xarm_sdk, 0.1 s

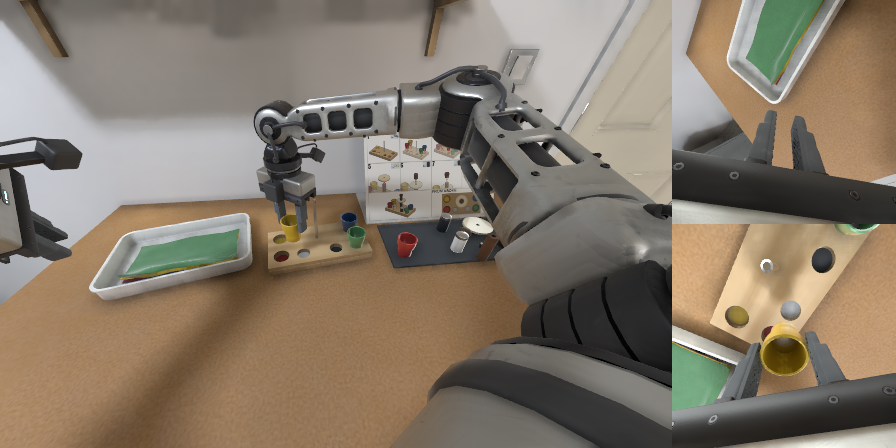R 494 -202 128, 0 0 -100, -92 -39 0, 47. L 521 135 221, 50 0 -87, -87 0 -50, 18. Base. Head -35 38. Camera 111 -50 432, 64 -46 -61, -58 -81 0
right.set_servo_cartesian([493.9, -202.3, 127.8, -179.9, 0.0, -67.2])
right.set_gripper_position(364)
left.set_servo_cartesian([521.5, 134.8, 221.2, -150.0, -0.1, -89.9])
left.set_gripper_position(140)
base.move(0.0, 0.0, 0.0)
head.move(-35.4, 37.7)

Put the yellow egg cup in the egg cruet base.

right.set_servo_cartesian([519.6, -193.7, 121.8, -179.7, 0.0, -67.1])
right.set_gripper_position(341)
base.move(0.1, 0.0, 0.0)
